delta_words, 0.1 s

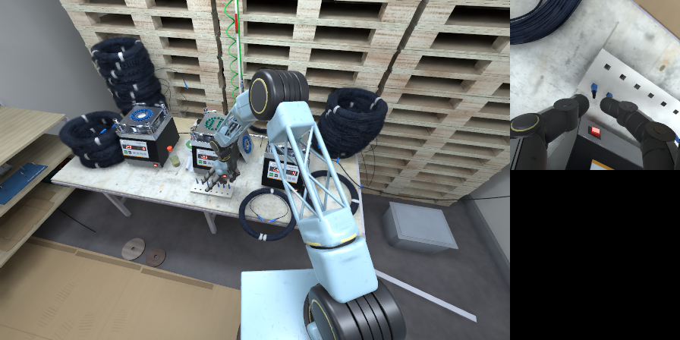R -148 892 686, 0 100 -1, -94 0 -33, 13, tips 0 -19 176, 30 119 162, 0 16 178, -30 124 157. Base. Head -2 50. Camera 989, 0 76 65, 100 0 0

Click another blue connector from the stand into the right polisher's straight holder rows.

R down 3 close 1t500500500i500506494m500500500r500500500 B500500500
